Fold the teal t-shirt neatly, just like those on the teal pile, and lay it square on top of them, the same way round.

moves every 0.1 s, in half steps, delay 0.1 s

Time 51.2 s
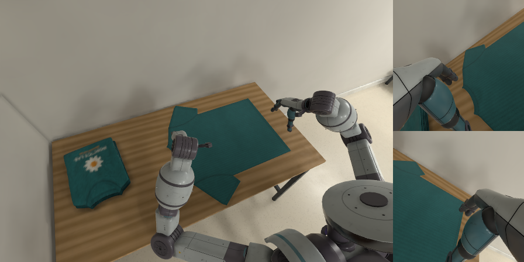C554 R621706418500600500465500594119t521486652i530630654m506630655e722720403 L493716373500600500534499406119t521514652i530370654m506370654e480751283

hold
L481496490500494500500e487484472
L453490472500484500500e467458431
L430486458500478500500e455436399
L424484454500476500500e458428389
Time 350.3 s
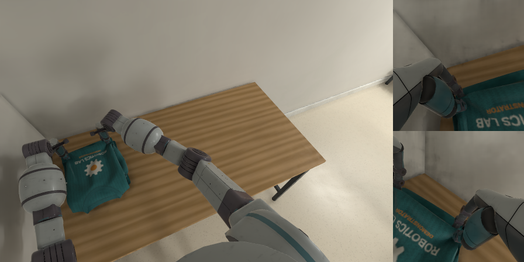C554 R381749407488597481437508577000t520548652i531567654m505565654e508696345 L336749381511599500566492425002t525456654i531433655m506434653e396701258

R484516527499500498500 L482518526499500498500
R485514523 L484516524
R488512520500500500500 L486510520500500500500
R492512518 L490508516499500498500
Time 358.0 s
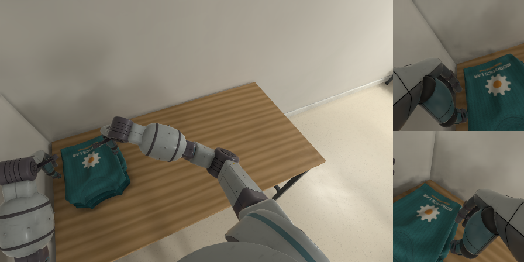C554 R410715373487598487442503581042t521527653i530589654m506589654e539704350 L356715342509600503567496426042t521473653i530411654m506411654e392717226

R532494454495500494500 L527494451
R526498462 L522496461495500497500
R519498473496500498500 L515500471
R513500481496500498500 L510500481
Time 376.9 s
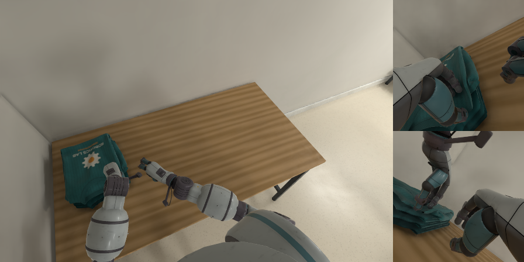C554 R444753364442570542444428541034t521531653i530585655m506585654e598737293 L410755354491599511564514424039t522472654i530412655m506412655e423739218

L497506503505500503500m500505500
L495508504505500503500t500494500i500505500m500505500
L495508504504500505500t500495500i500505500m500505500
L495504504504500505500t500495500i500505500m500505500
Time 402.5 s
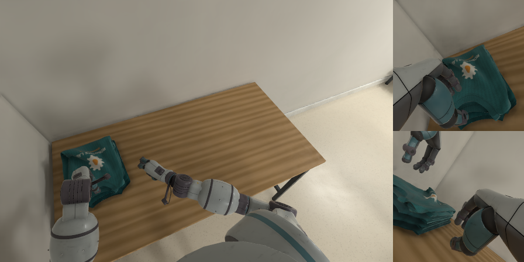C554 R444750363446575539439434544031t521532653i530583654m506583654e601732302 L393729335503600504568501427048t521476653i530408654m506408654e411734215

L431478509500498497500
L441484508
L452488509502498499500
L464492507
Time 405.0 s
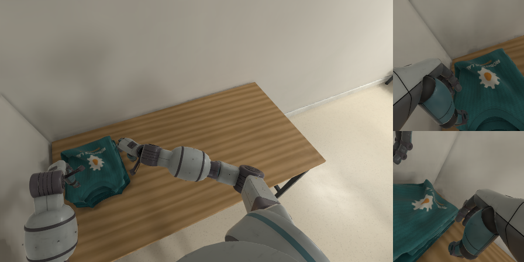C554 R419736379470594517429466562050t521522653i530593654m506593654e566718338 L373723338505600504570500428048t521476653i530408654m506408654e403728219

R442496528487504485500
R441500527485504486500
R441504527485504486500
R443508525485502486500
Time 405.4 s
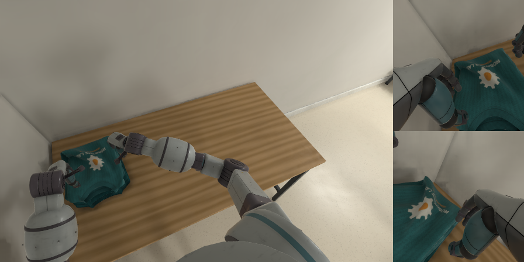C554 R407736384480598507427480566050t521522653i530593654m506593654e548713343 L373723338505600504570500428048t521476653i530408654m506408654e403728219

R443510525487502485500
R444516524488504486500
R446522523488504489500
R450530519489502491500
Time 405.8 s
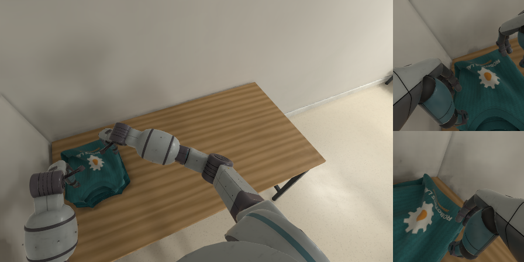C554 R396738389491600497427495568050t521522653i530593654m506593654e530707346 L373723338505600504570500428048t521476653i530408654m506408654e403728219

R459534517495502494500
R469536510
R481536506
R487530503
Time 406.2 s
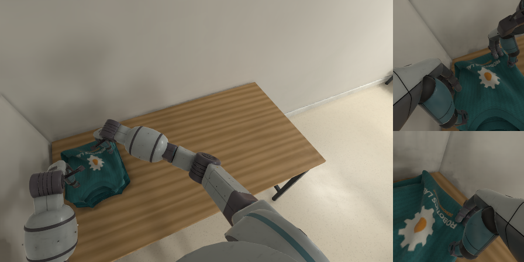C554 R387745392496600492428503569050t521522653i530593654m506593654e518704344 L373723338505600504570500428048t521476653i530408654m506408654e403728219

R491522502e496500498
R496518501
R498510501
Rm500501501
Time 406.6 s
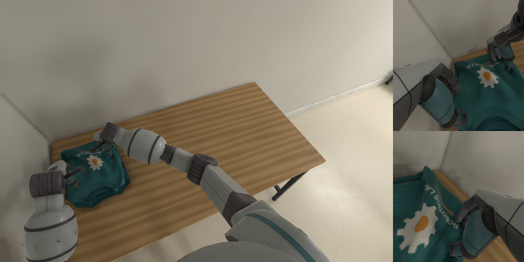C554 R385750392495600492428502569050t521522653i530593654m506593654e516704343 L373723338505600504570500428048t521476653i530408654m506408654e403728219

hold
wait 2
R498502501
R495504504500498500500m499502500
R492502509
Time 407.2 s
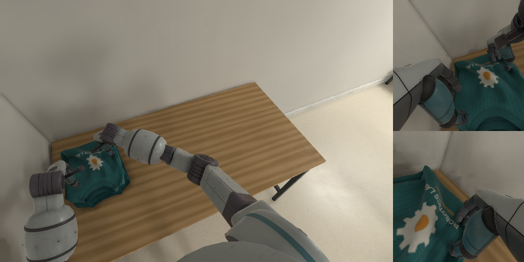C554 R385751392495600493428502569050t521522653i530593654m506593655e516704343 L373723338505600504570500428048t521476653i530408654m506408654e403728219

R490502513
R489500515
R489502515
R490500516m501501501
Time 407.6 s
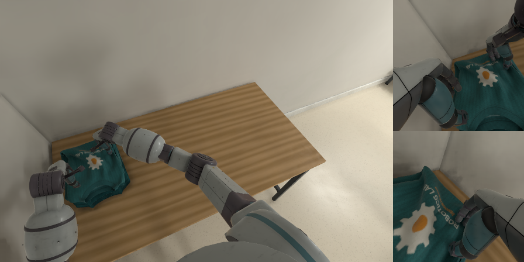C554 R383751394495600493427502569050t521522653i530593654m505593654e514702343 L373723338505600504570500428048t521476653i530408654m506408654e403728219

R490500516
R490500516
R489500515
R491502511i500501500
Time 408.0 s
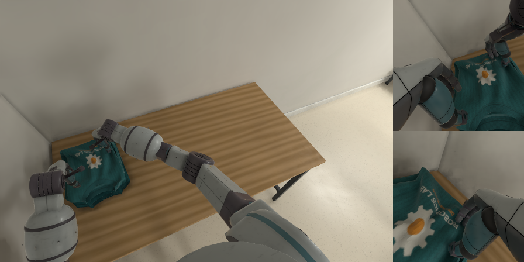C554 R381751397495600492427502569050t521522653i530593654m506593655e511700343 L373723338505600504570500428048t521476653i530408654m506408654e403728219

R494500508
R498502504
hold
Rm500502500
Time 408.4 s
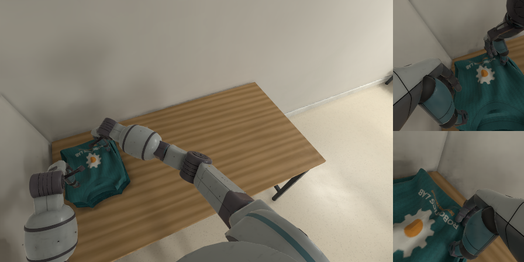C554 R380751399495600493427502569051t521522653i530593654m506593655e509699343 L373723338505600504570500428048t521476653i530408654m506408654e403728219

hold
Ri500500501
R500500503m499501500 L495502507
R501500504499496498500 L490502513500502500500
R502500506497492497500 L485502523500504500500
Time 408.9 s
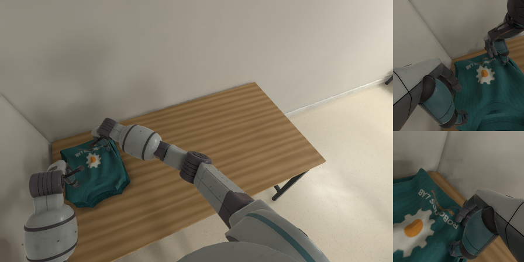C554 R380751399495600493427502569051t521522653i530593655m506594655e509699343 L373723338505600504570500428048t521476653i530408654m506408654e403728219

R502500509496490498500 L479502531500504500500
R503500510495490497500m500501500 L474506538502504499500
R503500510495492497500i499501499 L471510543502506499500e487482524
R502498509495490497500 L470510544500506500500
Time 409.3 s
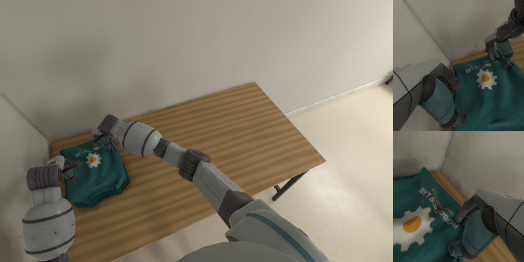C554 R381751401498599489423505563051t521522653i530593655m505594654e508697344 L369724345506600504567499426048t521476653i530408654m506408654e401725224

R503500510496490495500 L468512543501506502500
R503498510497490497500 L470514544501506502500
R502498509497490497500m501500500 L470516544501506502500
R502498506496492498500i501500500 L471516546503506500500
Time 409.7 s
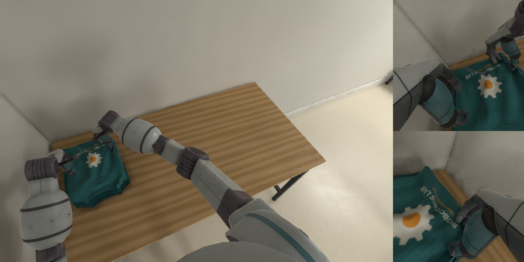C554 R382750402501599487419508558051t522522653i529594654m505594654e506694345 L362727354506600503564499423048t521476653i530408654m506408654e399721230

R501500504 L474522543503506500500
R500502503499498498500 L474528541501506502500
L476530539501506502500
L477532538501506502500
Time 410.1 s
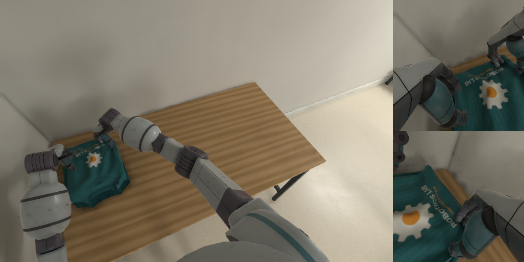C554 R382750403503599486417510555051t522522653i530594654m506593654e504692346 L357732363506600503560499420048t521476653i530408654m506408654e398718236

Rm499500500 L479538534502506499500
Ri500499500 L484538527
L487534522501504502500
L495528515
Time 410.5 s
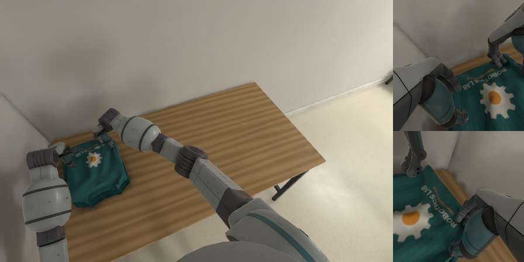C554 R382750403503599486417510555050t522522653i530593654m506593654e504692346 L353739369507600503557499418048t521476653i530408654m506408654e398715241

L497520508501502502500
L498510504
Ri500500501
hold
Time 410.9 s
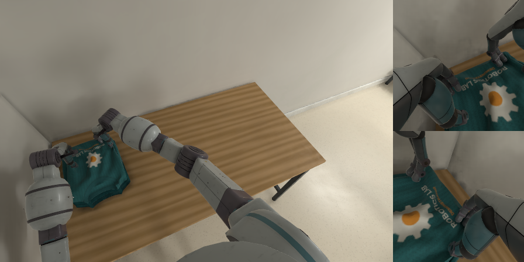C554 R382750403503599486417510555050t522522653i530593654m506593654e504692346 L353742371506600504556500417048t521476653i530408654m506408654e399715242

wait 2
Ri500500499m500501501 L500504500
L500508500
Ri500501499 L500512500
L500512500
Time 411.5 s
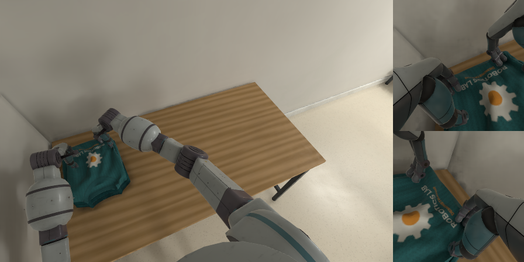C554 R382750403503599486417510555050t522522653i530593654m506593655e504692346 L353743371506600504556500417048t521476653i530408654m506408654e399715242

L500512500
Rm501501500 L500512500
L500512500
L500514500
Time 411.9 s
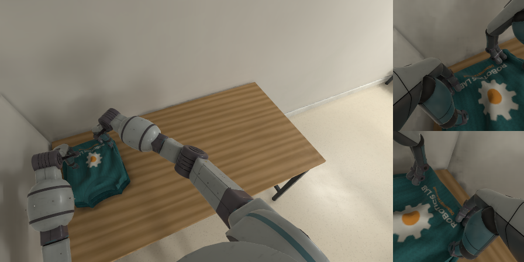C554 R382750403503599486417510555051t522522653i530593654m506593655e504692346 L353746371506600504556500417048t521476653i530408654m506408654e400716242

L500514500
Ri500500501 L500512500
Rm499500500 L500510500
L500512500
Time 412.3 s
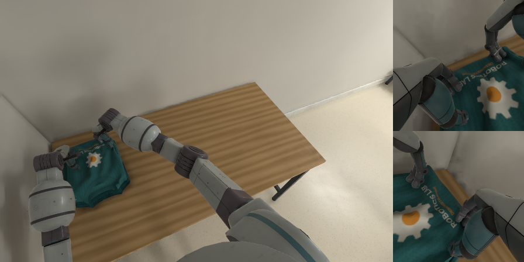C554 R382750403503599486417510555051t522522653i530594655m506594655e504692346 L353748371506600504556500417048t521476653i530408654m506408654e400717241

Rm499500499 L500512500
hold
Ri499500500
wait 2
Rm500501501
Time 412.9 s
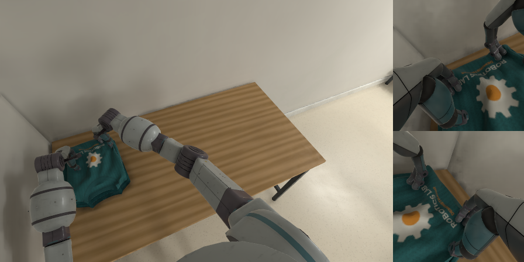C554 R382750403503599486417510555051t522522653i529593655m505594654e504692346 L353750371506600504556500417048t521476653i530408654m506408654e401717241

hold
Ri500500499
Ri501500499 L497502500
Rm501500500 L493502501
L487504500
L486502502
L484502500
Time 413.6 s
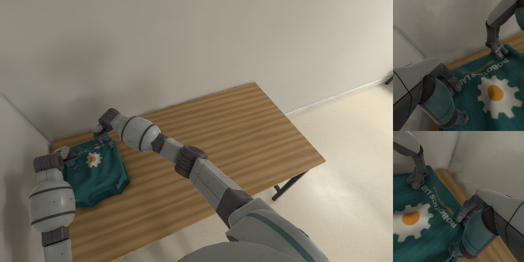C554 R382750403503599486417510555050t522522653i530593654m506593654e504692346 L351751371506600504556500417048t521476653i530408654m506408654e400717241

L484500500
Ri500500501 L484500500
L484502500
Rm499500500 L484502500
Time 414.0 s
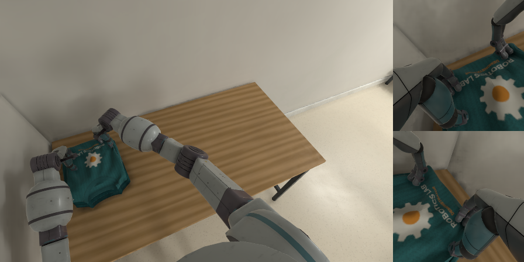C554 R382750403503599486417510555051t522522653i530593654m506593654e504692346 L348751371506600504556500417048t521476653i530408654m506408654e399715242

L486500499
L490498501
L493500501
hold
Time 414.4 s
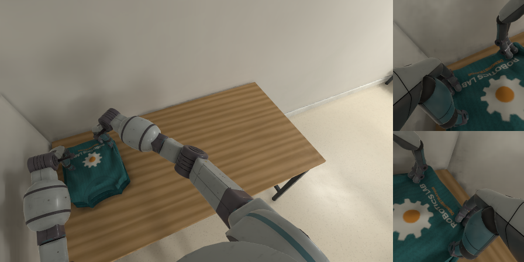C554 R382750403503599486417510555050t521522653i530593655m506593654e504692346 L345751371506600504556500417048t521476653i530408654m506408654e398714243

hold
Ri499500499
hold
R500498500 L500496500
R500496500 L500492500
R501492502500502500500m500501501 L498486501
R501490502500504500500 L497482503
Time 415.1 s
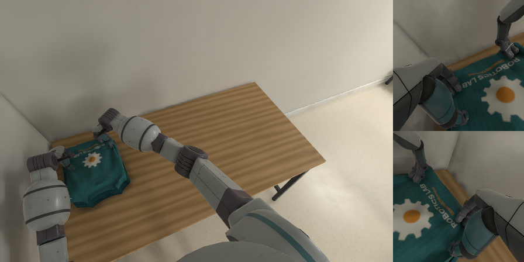C554 R382750403503599486417510555050t521522653i529593654m505593654e504692346 L345750371506600504556500417048t521476653i530408654m506408654e398714243

R501486502i501500501 L495478507497500500500
R501484502502504499500m500500499 L492476509
R504484505502504499500 L490478513496502498500
R504486505502504499500 L487484516
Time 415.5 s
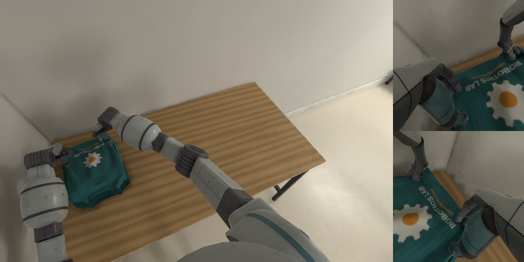C554 R382747404503599486418510557051t521522653i530593655m505594655e505691346 L344746372506600503556499417048t521476653i530408654m506408654e397712245

R505490509501504502500 L483488520497500500500
R508496512501504502500 L481498521497500500500
R510506512502504499500 L481504521497500500500
R506510510502504499500 L484510519
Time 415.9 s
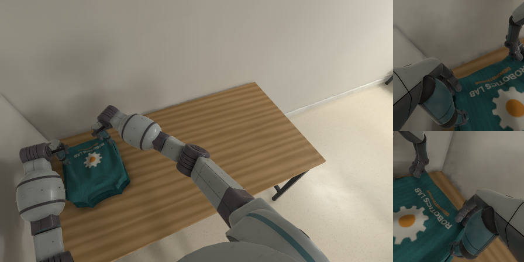C554 R383745405502599487420509559051t521522653i530593655m505594654e506691347 L341743376507600500556497417048t521476653i530408654m506408654e396706250

R504512507502504499500 L483514517497500500500
R504516505500504500500 L486520515
R503514503501504502500 L488520513
R503514503503504500500 L492522509498500501500
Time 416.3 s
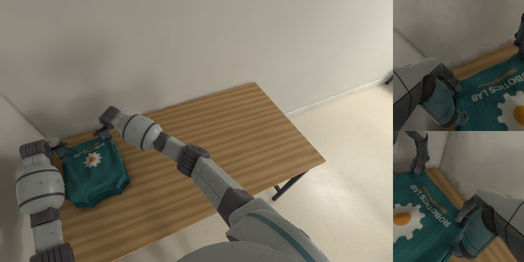C554 R384747407502599488422509562051t521522653i530593655m505594654e506692347 L338746380508600498555494417048t521476653i530408654m506408654e395702256

R501512502 L494516508
R500508503 L497508505500500500500
R501506502 L496506501
hold
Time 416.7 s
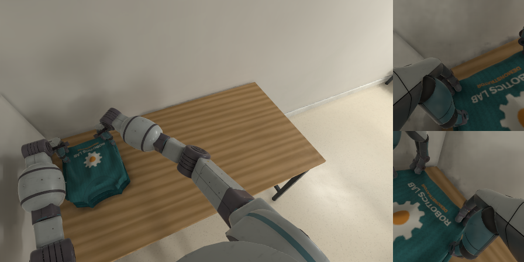C554 R384750407502599489423509563051t521522653i530593655m506594654e506693346 L336750381508600498555494417048t521476653i530408654m506408654e396700258

Rm500500501
R500500500
hold
L500502500
R500502500m501500500 L500502500
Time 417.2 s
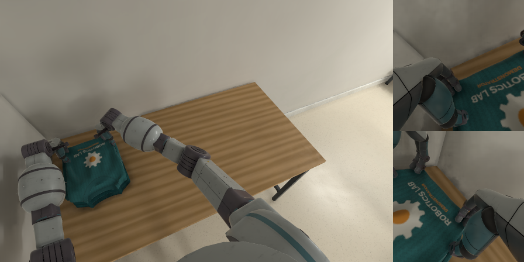C554 R385750407502599489423509563050t521522653i530593655m506593655e507693346 L336750381508600498555494417048t521476653i530408654m506408654e396700258

R500504500 L500504500
R500506500 L501504502
L501504502
R500504500 L500504500
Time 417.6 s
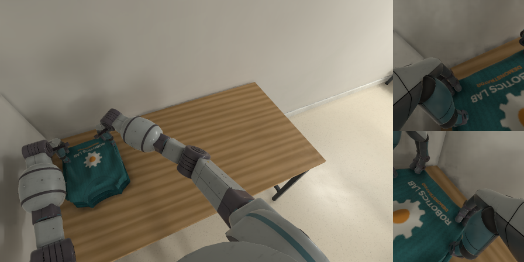C554 R385751407502599489423509563050t521522653i530593655m506593655e506693346 L336751381508600498555494417048t521476653i530408654m506408654e396700258

R500504500
Rm499500500 L500506500
R499502498i499500499 L500504500
R500502500m499500499 L500504500
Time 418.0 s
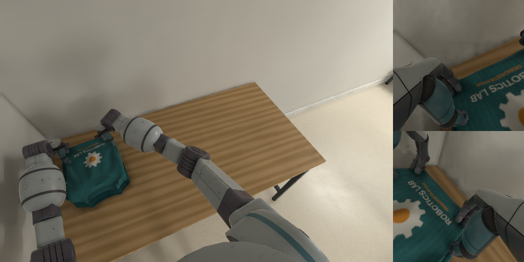C554 R385751407502599489423509563050t521522653i530593655m506593655e506693346 L336752381508600498556494417048t521476653i530408654m506408654e396700258

R500504500 L500504500
Ri500501500 L500504500
L500504500
hold
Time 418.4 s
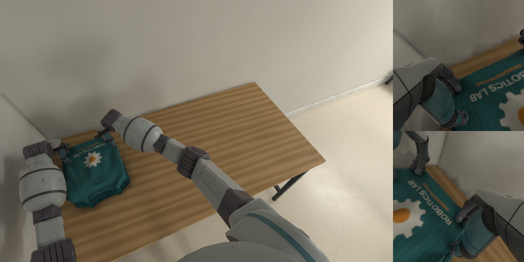C554 R385752407502599489423509563050t521522653i529593654m505593654e506693346 L336752381508600498556494417048t521476653i530408654m506408654e396701258

R500502500t500501500m500501501
Lm500499500
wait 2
R500500500 L500500500
R500492500i500500501m501500501 L500492500i500501501m501500500
R500482500 L502482499
R502468499m501500500 L503466497
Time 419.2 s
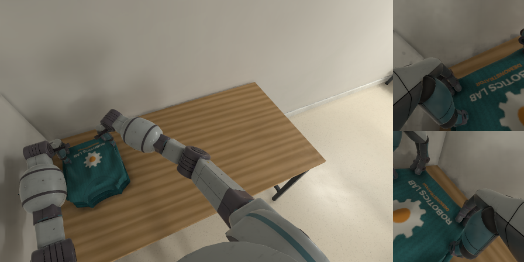C554 R385751407502599489423509563050t522523653i530594654m506593655e507694346 L336752381508600498556494417048t521476653i530408654m506407654e396701258

R507456496 L505456496
R513442491 L511444491i500500499m499500500
R518436484m499500500 L518436484
R529436475498504501500 L526436475499498498500
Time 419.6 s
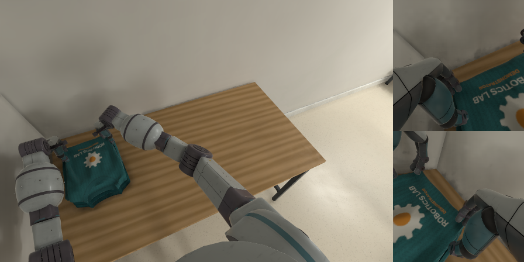C554 R386743406502599489423508563050t522523653i530593655m507593655e509693348 L337743380507600498556494417048t521476653i530409655m506407654e395701257

R536440469500508503500 L532440467499494498500i500499500
R544448462500508503500 L537446460500492500500
R546452458500508503500 L542450456500492500500
R552460456498510501500e560518509 L543458452499492498500
